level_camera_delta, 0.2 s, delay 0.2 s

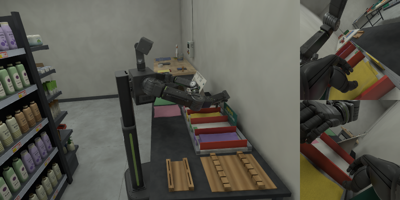R 487 674 1447, 0 96 29, 2 -29 96, 24, tips 13 21 104, 18 58 105, 3 58 105, -11 58 102, -23 60 92. L 324 676 1458, -1 98 -21, 2 21 98, 25, tips 13 -21 104, 17 -58 105, 3 -59 105, -11 -59 102, -23 -61 92. Base. Camera 782, -4 37 93, 100 10 0

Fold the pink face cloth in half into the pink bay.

R456489492493500500516t500492500i500508500m500508500r500508500l500508500 L451487489506500501515t500507500i500493500m500493500r500493500l500492500 B500500500
